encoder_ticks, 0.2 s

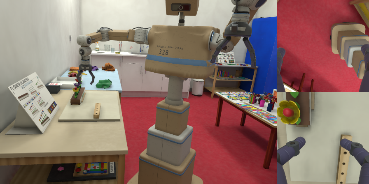R joints 98 84 -111 91 -85 -6 -32, 239 -603 195, -13 -12 -98, -64 77 -1, 60, tips 0 -38 146, 0 38 147. L joints 145 26 -145 75 -83 51 -152, 416 379 475, 0 0 -100, 0 -100 0, 126, tips 0 75 146, 0 -74 147. Torso joints 590. Base. Camera 1304 494 562, -82 -50 -27, -53 85 5
3168,3002,786,3085,1080,1985,1680,60,0,-38,146,0,38,147,3695,2345,401,2905,1102,2626,321,126,0,75,146,0,-74,147,590,0,0,2048

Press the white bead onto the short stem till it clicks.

3253,2988,699,3214,1116,2012,1815,60,0,-39,146,0,38,146,3695,2346,402,2905,1101,2625,322,126,0,75,146,0,-74,147,590,0,0,2048
